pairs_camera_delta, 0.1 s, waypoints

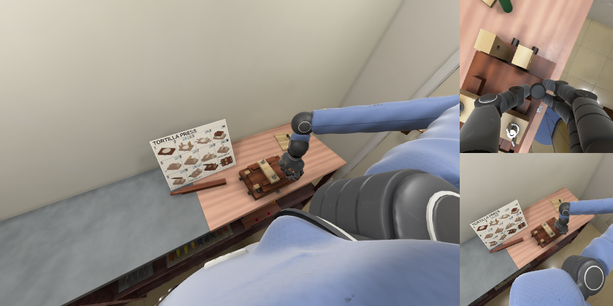R 324 110 854, 16 54 83, 70 53 -48, 19, tips 0 -21 177, 15 20 178, -15 20 178. Base. Head -30 49. Camera 1702, 0 -66 -75

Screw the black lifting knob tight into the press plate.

position x=+0 y=+0 z=+0 rotation rx=-0.2 ry=+0.1 rz=-0.1 grip=-14 thumb thumb_x=+0 thumb_y=+6 thumb_z=-2 index index_x=+0 index_y=-7 index_z=-2 middle middle_x=+0 middle_y=-2 middle_z=-1 | base forward=+0 left=+1 turn_left=+0.0 | head pan=+0.5 tilt=+0.1
